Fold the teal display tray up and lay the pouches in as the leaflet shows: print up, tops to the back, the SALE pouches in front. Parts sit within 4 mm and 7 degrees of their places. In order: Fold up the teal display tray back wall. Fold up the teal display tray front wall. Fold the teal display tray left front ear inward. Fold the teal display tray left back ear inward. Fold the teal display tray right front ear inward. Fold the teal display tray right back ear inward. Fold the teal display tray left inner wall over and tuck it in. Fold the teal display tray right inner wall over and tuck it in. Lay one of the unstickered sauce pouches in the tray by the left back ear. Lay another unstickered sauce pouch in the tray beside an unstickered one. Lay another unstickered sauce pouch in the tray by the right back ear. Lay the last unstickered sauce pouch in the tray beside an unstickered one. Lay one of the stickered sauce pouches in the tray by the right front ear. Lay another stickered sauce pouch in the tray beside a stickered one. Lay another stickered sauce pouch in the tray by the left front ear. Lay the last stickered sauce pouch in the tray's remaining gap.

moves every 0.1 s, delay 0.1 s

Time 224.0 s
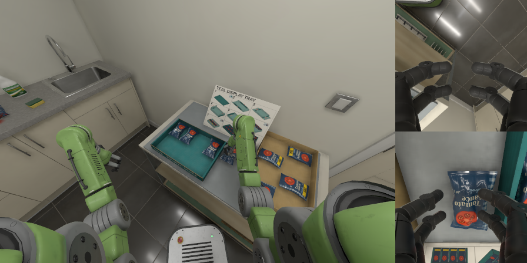C549 R551671353504600497418505557049t519468646i518532647m482533647r482468647e546626280 L390655323500600500400500491024t519520631i518480631m482480631r482519630e430621264

R504505513490503486500
R504507509493502489500
R503510504497501494500
R501511499
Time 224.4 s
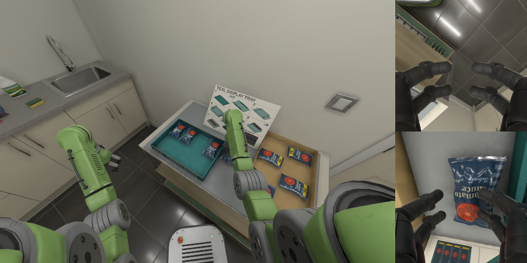C550 R553673357522596482423528557049t519468646i518532647m482533647r482468647e543620291 L390655323500600500400500491024t519520631i518480631m482480631r482519630e430621263

R502509497
R504505495
R508503493
R511503492
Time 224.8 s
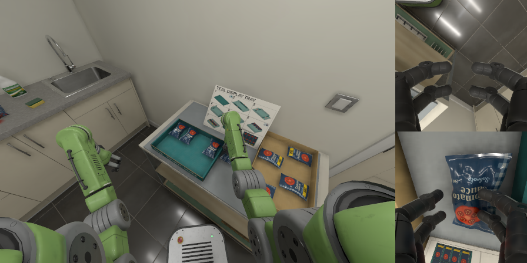C549 R554676358524596482424530558049t519468646i518532647m482533647r482468647e543622292 L390655323500600500400500491024t519520631i518480631m482480631r482519630e430621264

R511502492
R510502492m500498500
R508497493m500497500
R505492496i500496500
